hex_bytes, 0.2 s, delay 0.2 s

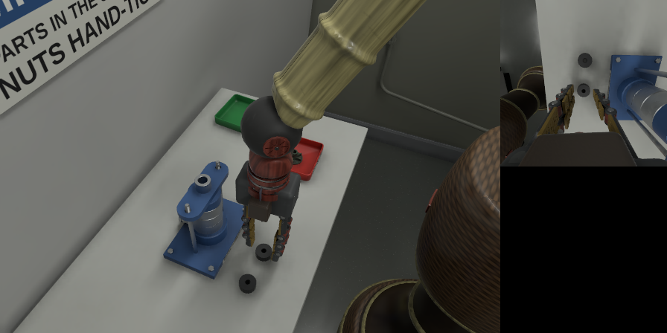R 28 617 386, -1 100 0, -94 0 35, 41. Camera 670, 0 73 68, 100 0 0

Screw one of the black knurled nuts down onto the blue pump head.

7FF7FE8A2800800800AFB
